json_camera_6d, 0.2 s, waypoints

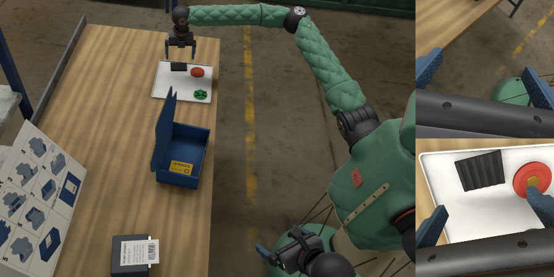R -131 -388 1703, -9 64 76, 99 -3 15, 110. L 189 270 969, -38 -10 92, 88 -35 33, 110. Base. Camera 2019, 10 -64 -76
{"right": {"position": [-0.131, -0.388, 1.703], "rotation": [-0.113, -0.768, 0.631, 0.989, -0.027, 0.145], "gripper": 0.110}, "left": {"position": [0.189, 0.270, 0.969], "rotation": [-0.286, -0.933, -0.218, 0.879, -0.346, 0.327], "gripper": 0.110}, "base": [0.000, 0.000, 0.000]}

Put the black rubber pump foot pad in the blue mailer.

{"right": {"position": [-0.133, -0.384, 1.720], "rotation": [-0.121, -0.771, 0.625, 0.988, -0.030, 0.154], "gripper": 0.094}, "left": {"position": [0.189, 0.270, 0.969], "rotation": [-0.286, -0.933, -0.219, 0.879, -0.346, 0.327], "gripper": 0.110}, "base": [0.000, 0.000, 0.000]}
